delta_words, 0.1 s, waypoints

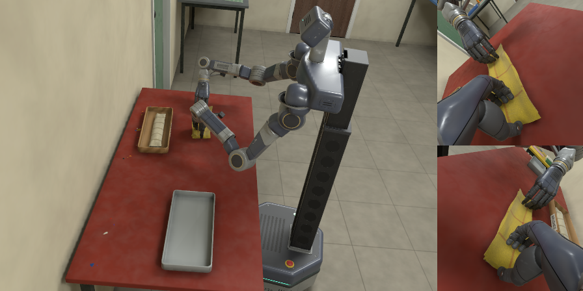R 13 1119 1837, 0 100 -2, -2 -2 -100, 45, tips 15 16 125, 21 75 125, 4 76 126, -12 76 122, -28 76 109. L 7 1119 1599, 0 100 2, -2 2 -100, 44, tips 15 -16 124, 21 -76 125, 4 -76 125, -13 -76 122, -27 -80 109. Base. Camera 1135, 5 60 80, 100 -8 0

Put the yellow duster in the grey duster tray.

R down 2 near 5 tipaway 0 close 11t500505500i500494500m500493500r500494500l500494500 L right 1 down 3 away 4 tipaway 0 close 10t500496500i500506500m500506500r500506500l500506500 B500500500
